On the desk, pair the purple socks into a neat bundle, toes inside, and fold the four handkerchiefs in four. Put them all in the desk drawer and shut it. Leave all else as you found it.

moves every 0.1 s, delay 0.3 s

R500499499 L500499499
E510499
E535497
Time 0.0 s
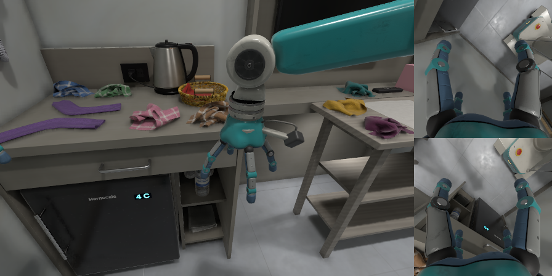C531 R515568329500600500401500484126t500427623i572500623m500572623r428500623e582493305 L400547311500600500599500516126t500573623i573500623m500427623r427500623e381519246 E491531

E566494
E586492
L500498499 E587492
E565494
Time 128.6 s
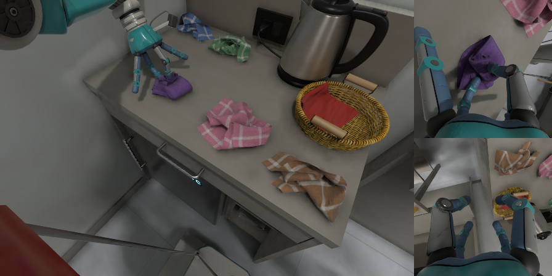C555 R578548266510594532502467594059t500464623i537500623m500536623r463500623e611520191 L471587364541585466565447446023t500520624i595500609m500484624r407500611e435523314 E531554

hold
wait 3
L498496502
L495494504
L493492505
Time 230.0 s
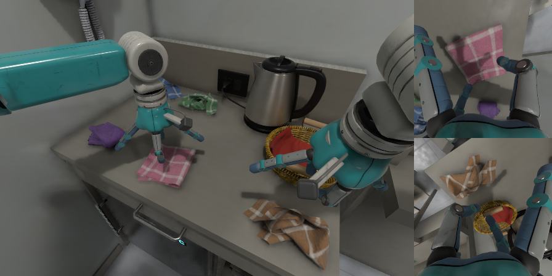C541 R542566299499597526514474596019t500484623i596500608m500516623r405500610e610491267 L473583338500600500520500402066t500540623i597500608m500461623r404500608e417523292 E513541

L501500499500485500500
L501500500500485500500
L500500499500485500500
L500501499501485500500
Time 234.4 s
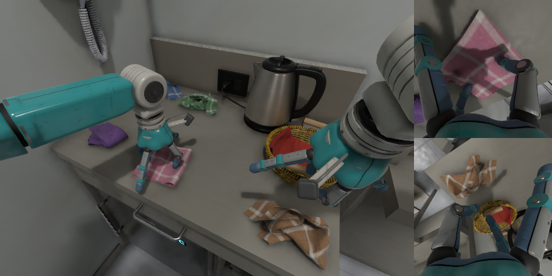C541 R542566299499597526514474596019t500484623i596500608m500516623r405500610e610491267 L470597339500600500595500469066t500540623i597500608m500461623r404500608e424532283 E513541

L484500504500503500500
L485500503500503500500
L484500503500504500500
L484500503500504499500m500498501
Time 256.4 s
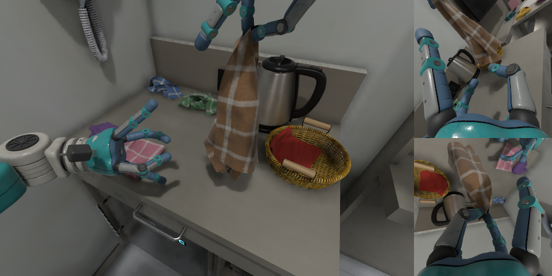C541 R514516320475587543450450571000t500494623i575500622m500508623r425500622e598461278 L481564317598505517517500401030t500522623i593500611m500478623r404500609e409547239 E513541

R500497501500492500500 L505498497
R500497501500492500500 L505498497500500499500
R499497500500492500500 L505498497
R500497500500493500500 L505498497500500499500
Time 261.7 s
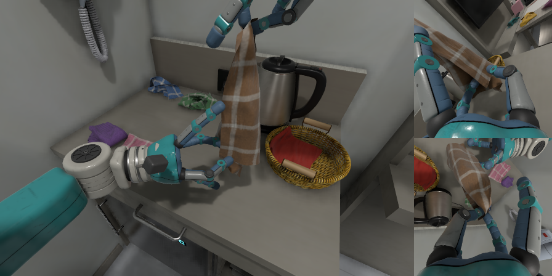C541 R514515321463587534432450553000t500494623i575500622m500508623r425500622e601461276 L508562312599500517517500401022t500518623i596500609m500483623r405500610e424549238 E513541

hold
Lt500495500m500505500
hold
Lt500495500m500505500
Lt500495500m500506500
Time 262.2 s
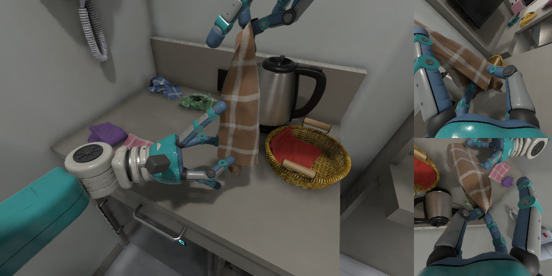C541 R514515321463587534432450553000t500494623i575500622m500508623r425500622e601461276 L508562312599500517517500401022t500518623i596500609m500483623r405500610e425549238 E513541

Lt500495500m500505500
Lt500495500m500506500
Lt500495500m500506500
Lt500495500m500506500
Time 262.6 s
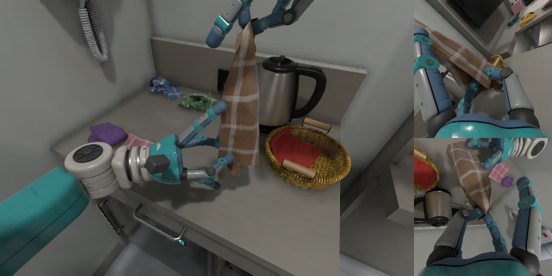C541 R514515321463587534432450553000t500494623i575500622m500508623r425500622e601461276 L508562312599500517517500401012t500513623i596500609m500487623r405500610e425549238 E513541

Lt500494500m500507502
Lt500494499m500508500
Lt500494498m500509498
Lt500490494i498500501m500519491r500500499
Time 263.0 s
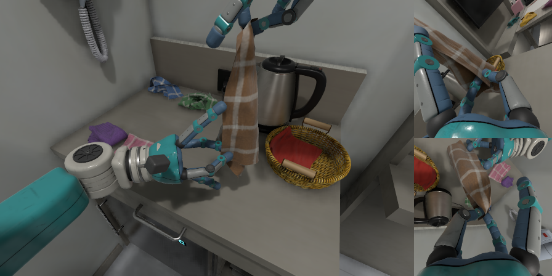C541 R514515321463587534432450553000t500494623i575500622m500508623r425500622e601461276 L508562312599500517517500401000t500507624i596500609m500493624r405500610e425549238 E513541

Lt500483489i495500504m500529484r502500502
Lt500479485i495500504m500535477r505500504
Lt500478485i495500504r506500504
Li495500504r506500504
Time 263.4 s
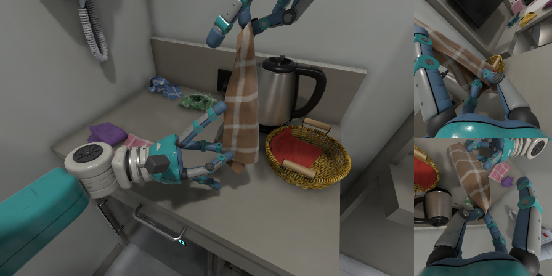C541 R514515321463587534432450553000t500494623i575500622m500508623r425500622e601461276 L508562312599500517517500401000t500506625i595500609m500494628r405500610e425549238 E513541

Li494500504r506500504
Li494500504r506500504
Li494500504r506500503
Li494500503r506500503
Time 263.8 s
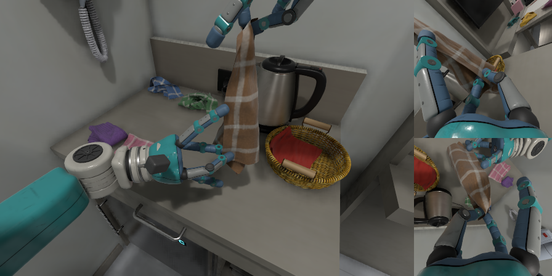C541 R514515321463587534432450553000t500494623i575500622m500508623r425500622e601461276 L508562312599500517517500401000t500507625i590500614m500495627r412500615e425549238 E513541

Li494500503r505500503
Li494500503r505500503
hold
Li496500502r502500501
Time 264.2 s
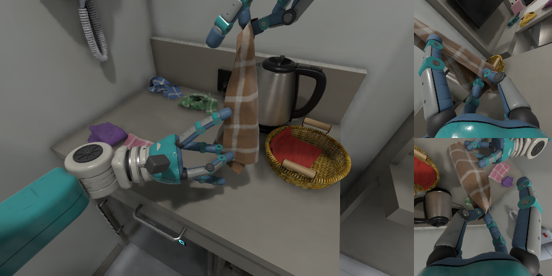C541 R514515321463587534432450553000t500494623i575500622m500508623r425500622e601461276 L508562312599500517517500401000t500507625i583500618m500495627r419500619e425549238 E513541

hold
hold
R500498498500501501500 L497497500500500502500
R501497497499504502500 L494494501501501504500
R501495496497506502500 L490492502502503507500r501500500
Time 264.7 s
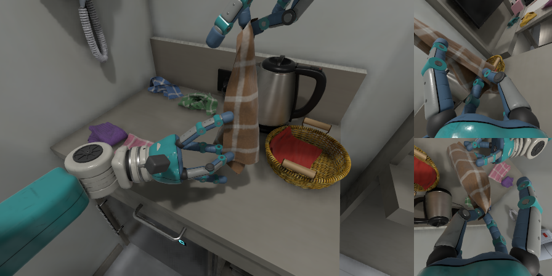C541 R514515321463587534432450553000t500494623i575500622m500508623r425500622e601461276 L508562312599500517517500401000t500507625i576500621m500495627r423500622e425549238 E513541

R501494495496507503500 L488492503502503509500
R501495494496508503500 L486490503502503510500
R502496493496509504500 L485489504502504511500
R502497493496510504500 L485489504502504512500
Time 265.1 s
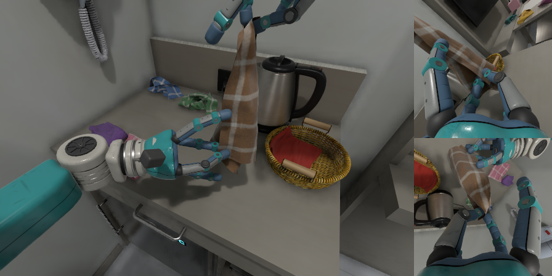C541 R514514320463587534436450558000t500494623i575500622m500508623r425500622e602461276 L506561313599506515515502401000t500507625i576500621m500495627r424500622e420549240 E513541

R501498493496510504500 L485489504502504512500
R501498493496509504500 L486489504503504511500
R501498494495509504500 L486489504503504511500
R501499494495509504500 L486488503502504511500
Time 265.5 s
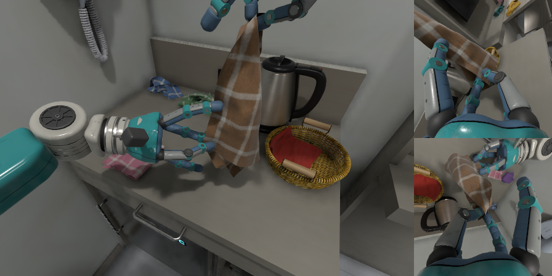C541 R515513318463587534447451569000t500494623i575500622m500508623r425500622e603461275 L499557315597522511509508401000t500507625i576500621m500495627r425500622e411546246 E513541

R500499493496509503500e502499499 L486488504502503511500
R500499493496510503500e502498499 L487489504503503512500
R500500494496510504500 L487490503503504512500
R500502494496509504500 L487490503502504511500
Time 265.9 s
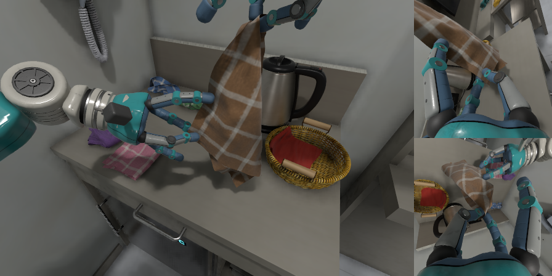C541 R515513315462587533461453579000t500494623i575500622m500508623r425500622e605462275 L493553317592539506501512401000t500507625i576500621m500496627r425500622e403542254 E513541

R499503494495509504500 L488490504502504511500
R499504493495509504500 L488490504502504512500
R499505493496509504500 L488490503502504512500
R499506494496510504500 L489491502503504511500
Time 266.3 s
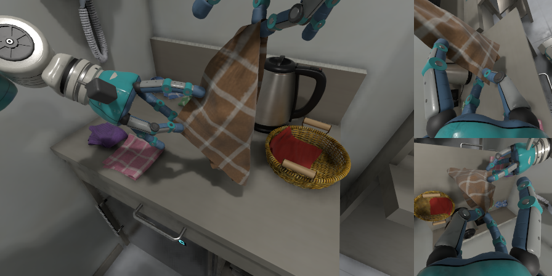C541 R515513313462587533476457587000t500494623i575500622m500508623r425500622e605463274 L487550319584554503494516401000t500507625i576500621m500495627r425500622e398537261 E513541

R498507494496510504500 L489492503503504511500
R498507494496509504500 L489492503502504512500
R498508494495509504500 L490492503502504512500
R498509494495509504500 L490492503502503512500
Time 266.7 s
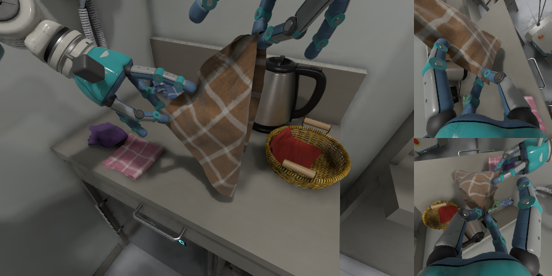C541 R515516310462587532491462592000t500494623i575500622m500508623r425500622e606466274 L481546320573568501485517403000t500507625i576500621m500495627r425500622e394531270 E513541

R497510494496510504500 L490492502502503511500
R497511495496510503500 L490493502503504511500
R496511495496509503500 L491494502503504512500
R496512494496509504500 L491494502502504512500
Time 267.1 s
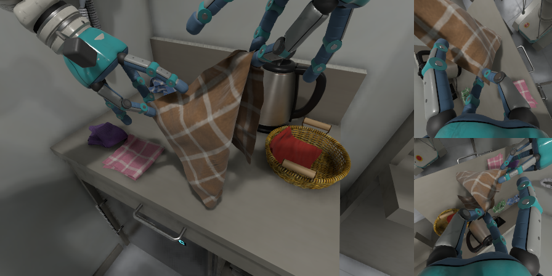C541 R514520308461587531507469595000t500494623i575500622m500508623r425500622e606470274 L476543322559581500477517404000t500507625i576500621m500496627r425500622e392525277 E513541

R497513494496509504500 L492494502502504512500
R496513495496510504500e497512500 L492494502502504511500
R495513495496510504500 L493494502502504511500
R495514495495509504500 L493495501503503512500
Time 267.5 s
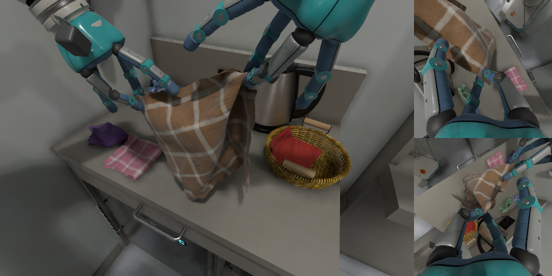C541 R512526306461586532522476594000t500494623i575500622m500508623r425500622e605476274 L472541323544590500468516407000t500507625i576500621m500496627r425500622e392519284 E513541

R495514496495509504500 L493495501503503512500e502484514
R495514496496509503500 L494495500502504511500e499479515
R494513496497508503500 L495495500502503509500e498477514
R495510497498506503500 L496496500501502507500e498482510
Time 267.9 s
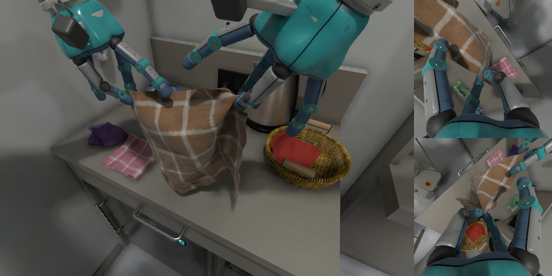C541 R511532304460586531538484591000t500494623i575500622m500508623r425500622e603482274 L468539324527596502461513409000t500507625i576500621m500496627r425500622e394514290 E513541

R497507498498504502500 L497497500501502506500e501487508
R499503498
R499500499500501500500
hold
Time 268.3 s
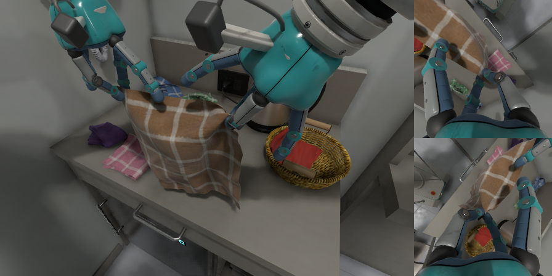C541 R508538302460586531548490587000t500494623i575500622m500508623r425500622e601488273 L466538325515599504455510411000t500507625i576500621m500496627r425500622e394505296 E513541

R500498499
hold
hold
hold
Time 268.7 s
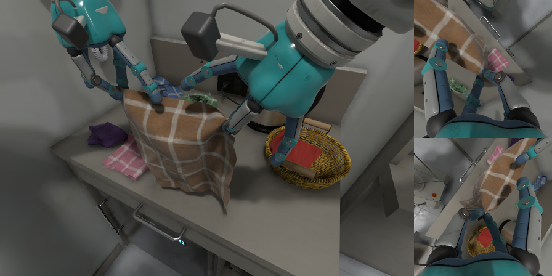C541 R508540302460586531551492586000t500494623i575500622m500508623r425500622e601489273 L465538325511599504454509412000t500507625i576500621m500496627r425500622e394503297 E513541

hold
hold
hold
hold
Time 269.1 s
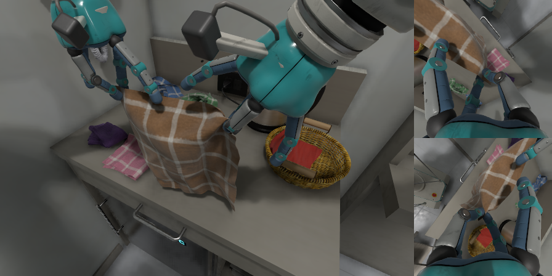C541 R508539302460586531551492586000t500494623i575500622m500508623r425500622e601489273 L465538325511599504454509412000t500507625i576500621m500496627r425500622e394503297 E513541

hold
hold
hold
hold
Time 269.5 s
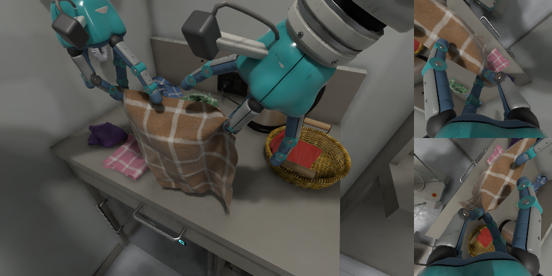C541 R508539302460586531551492586000t500494623i575500622m500508623r425500622e601489273 L465538325511599504454509412000t500507625i576500621m500496627r425500622e394503297 E513541

hold
hold
hold
hold
hold
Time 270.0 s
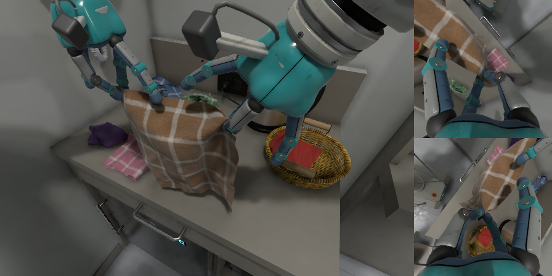C541 R508539302460586532551492586000t500494623i575500622m500508623r425500622e601489273 L465538325511599504454509412000t500507625i576500621m500496627r425500622e394503297 E513541

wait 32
R500502500501501500500 L500502500501500500500
R501506502502501499500 L501506502502500499500
R503510504503502498500 L503510504504500498500
R503513505503502498500 L504512505505500498500
R504514506504503498500 L504513507505500498500
R505513508504503498500 L504513508505500498500
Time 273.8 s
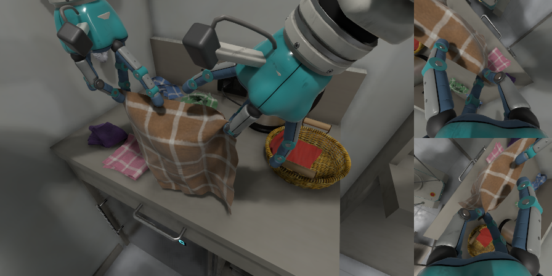C541 R508541303462586534552490585000t500494623i575500622m500508623r425500622e601490273 L465540326512599506454511412000t500507625i576500621m500496627r425500622e394504296 E513541

R505513510503502498500 L505513510504500497500
R506512511503502499500 L507512511504500497500
R507511512503502499500 L507512512504500498500
R508511513503502498500e500503499 L507511512503500499500
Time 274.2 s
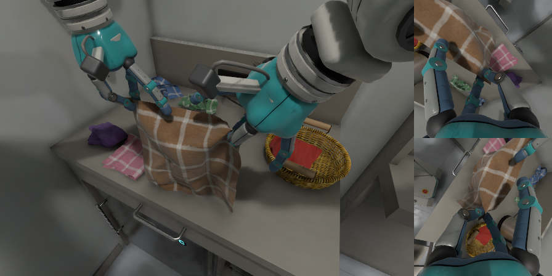C541 R510548307466585540555484582000t500494623i575500622m500508623r425500622e600494272 L467546330515598514455519413000t500507625i576500621m500495627r425500622e394507295 E513541

R507511513503502498500e498502500 L507510512503499498500
R507511513504502498500 L507510513504499498500
R507511512503502499500 L507511513504500498500
R507511512503502499500 L508511512504500498500
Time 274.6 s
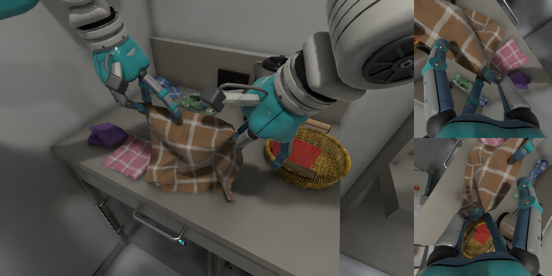C541 R513553312468584544556480580000t500494623i575500622m500508623r425500622e600497271 L470551335517597518455524414000t500507625i576500621m500495627r425500622e396510294 E513541

R507511512503502498500 L507512511504500498500
R506512512503502498500 L506512511503500498500
R506512512503502499500 L506512512503500499500
R506512511503502499500 L506512512503499499500
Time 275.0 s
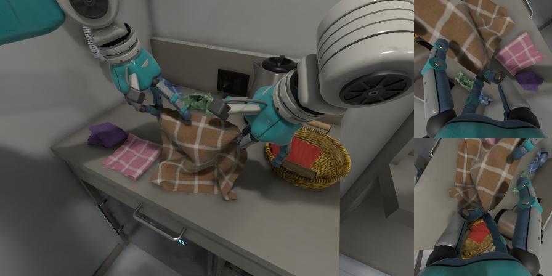C541 R517559319472583549558474577000t500494623i575500622m500508623r425500622e600499270 L474558342520595524457531415000t500507625i576500621m500495627r425500622e399512294 E513541

R506512511503501499500 L506512511503499498500
R506512511503501498500 L506512510503500498500
R506511510502502498500e496503500 L506511510503500499500
R505510509502502499500e496503500 L505510509503500499500
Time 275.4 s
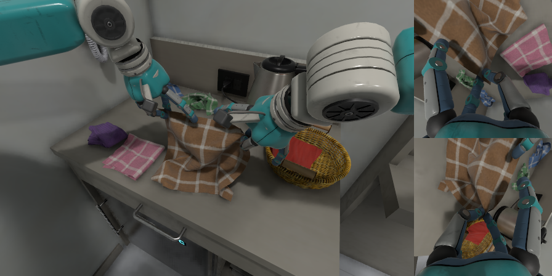C541 R520565324475581553560469574000t500494623i575500622m500508623r425500622e598502269 L477564347522593528458535416000t500507625i576500621m500495627r425500622e403515294 E513541

R504508507 L504508507503500499500
R503506504501501500500 L503505504
L501502502501500499500
R500499500
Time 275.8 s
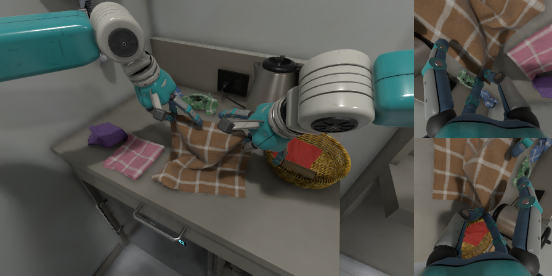C541 R522571329478580556561466572000t500494623i575500622m500508623r425500622e596505269 L480569352524592532459539418000t500507625i576500621m500495627r425500622e406517294 E513541

hold
hold
hold
hold
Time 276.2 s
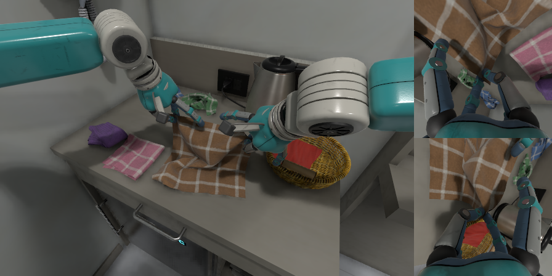C541 R523572330478579557561465571000t500494623i575500622m500508623r425500622e596506268 L480570353525591533459541418000t500507625i576500621m500495627r425500622e407518294 E513541

R500499500501501499500 L501498501500501500500
R500499500501502499500 L502499503500502500500
R499499500501504499500 L503499505501503499500
R499499501501506499500 L504499507502504499500
R499499501502507499500 L504499508502505499500
R499499501502507499500 L505499509501506499500
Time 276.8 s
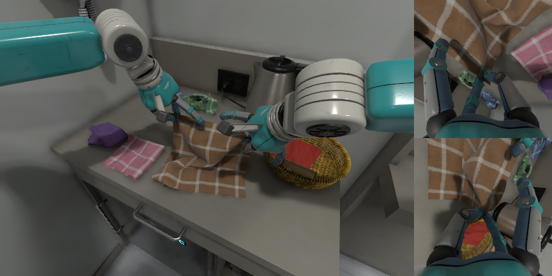C541 R523572330481579558563464569000t500494623i575500622m500508623r425500622e595506268 L481571354526591533457541419000t500507625i576500621m500495627r425500622e408517294 E513541

R499500501502507499500 L505499509502506499500
R500500501502507499500 L505499509502506498500
R499499501502507499500 L505500509502505498500
R499499501501507499500 L505499510502505499500
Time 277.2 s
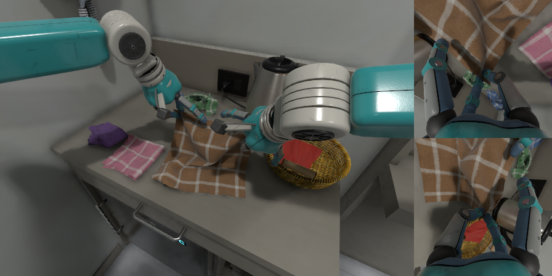C541 R522572331488578562569462562000t500494623i575500622m500508623r425500622e592509268 L483571358530590532452544424000t500507625i576500621m500495627r425500622e410516296 E513541

R499499501501506499500 L505499509502506499500
R499499501502506498500e491502502 L505499509502506499500
R499500501502507498500 L504499508501505499500
R498500501501506499500 L504499508501504499500
